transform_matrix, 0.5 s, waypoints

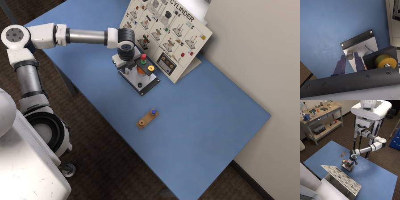R 667 129 58, 1 0 -100, 98 -20 1, 26. Base. Camera 304 -289 1021, 32 23 -92, 72 -69 8
matrix: 0.204 0.979 0.006 0.667 0.979 -0.204 0.003 0.129 0.004 0.006 -1.000 0.058; gripper: 0.026
base: 0.000 0.000 0.000

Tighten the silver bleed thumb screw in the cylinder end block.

matrix: -0.303 0.953 0.011 0.666 0.953 0.303 -0.002 0.129 -0.005 0.010 -1.000 0.058; gripper: 0.012
